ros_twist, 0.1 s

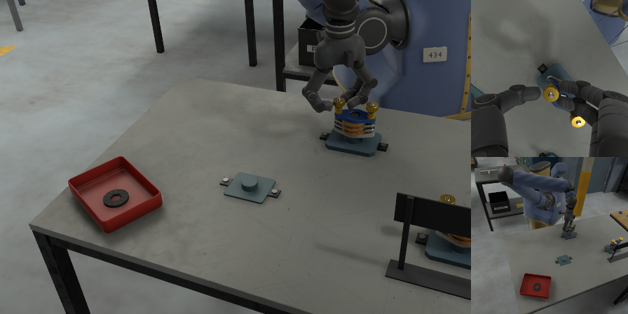R 445 -441 94, 0 1 -100, -14 99 1, 28, tips 0 -26 158, 15 25 160, -15 24 160. Base. Camera 1473 -818 773, -80 10 -59, 19 98 -8

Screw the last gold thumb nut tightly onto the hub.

twist: {linear: {x: 0.000, y: 0.000, z: 0.000}, angular: {x: 0.01, y: 0.00, z: 1.54}}
gripper: {position: 0.028}
thumb: {thumb_x: 0.000, thumb_y: 0.000, thumb_z: 0.000}
index: {index_x: 0.000, index_y: 0.000, index_z: 0.000}
middle: {middle_x: 0.000, middle_y: 0.000, middle_z: 0.000}
cmd_vel: {linear: {x: 0.000, y: 0.000}, angular: {z: 0.00}}
